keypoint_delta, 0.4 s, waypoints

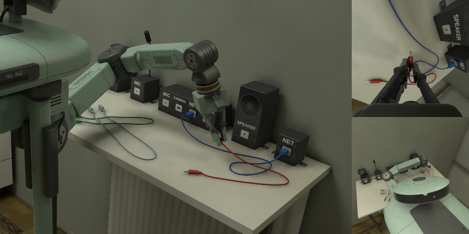R 180 513 1137, 34 94 6, 90 -34 27, 10. Base. Camera 592, 4 38 92, 99 -11 0

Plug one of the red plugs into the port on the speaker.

R541505528480500531462514501 B500500500
